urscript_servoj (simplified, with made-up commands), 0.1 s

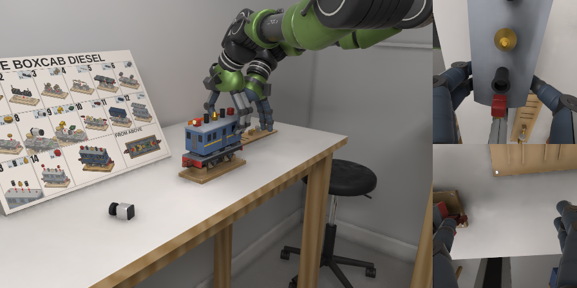R joints 1 16 64 41 -82 83, 552 -159 62, 0 1 -100, -2 -100 -1, 126, tips 0 -75 145, 12 74 147, -12 74 147. L joints -33 17 68 -23 -54 -140, 556 -46 99, -3 0 -100, 100 -2 -3, 49, tips 0 31 144, 12 -36 147, -12 -36 146. Torso joints 843. Base. Camera 26 689 351, 58 -76 -31, -79 -61 2
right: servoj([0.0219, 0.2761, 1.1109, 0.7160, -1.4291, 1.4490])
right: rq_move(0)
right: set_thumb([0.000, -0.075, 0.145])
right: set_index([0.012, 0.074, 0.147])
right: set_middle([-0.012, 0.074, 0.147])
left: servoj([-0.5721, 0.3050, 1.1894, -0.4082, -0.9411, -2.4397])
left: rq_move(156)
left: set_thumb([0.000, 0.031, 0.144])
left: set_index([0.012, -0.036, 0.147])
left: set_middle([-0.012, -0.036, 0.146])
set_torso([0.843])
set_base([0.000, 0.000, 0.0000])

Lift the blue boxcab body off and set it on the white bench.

right: servoj([0.0171, 0.2760, 1.1085, 0.7083, -1.4253, 1.4529])
right: set_thumb([0.000, -0.077, 0.145])
left: servoj([-0.5716, 0.3054, 1.1974, -0.4058, -0.9504, -2.4458])
left: rq_move(186)
left: set_thumb([0.000, -0.007, 0.128])
left: set_index([0.012, -0.001, 0.136])
left: set_middle([-0.012, -0.001, 0.136])
set_base([0.000, 0.000, -0.0001])
